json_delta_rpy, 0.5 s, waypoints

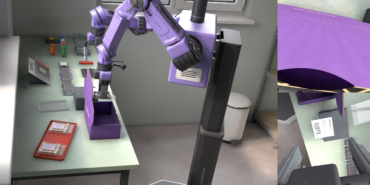R 496 -2 263, -3 6 -100, 91 41 0, 94. L 418 148 161, 2 1 -100, 40 -91 -1, 55. Base. Camera 56 1720 1011, 11 -88 -46, -98 -18 11

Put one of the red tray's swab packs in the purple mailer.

{"right": {"position": {"x": 0.1, "y": -0.2, "z": 0.0}}, "left": {"position": {"x": 9.7, "y": 4.5, "z": -118.9}, "rotation": {"roll": 0.0, "pitch": -0.7, "yaw": 0.1}}}
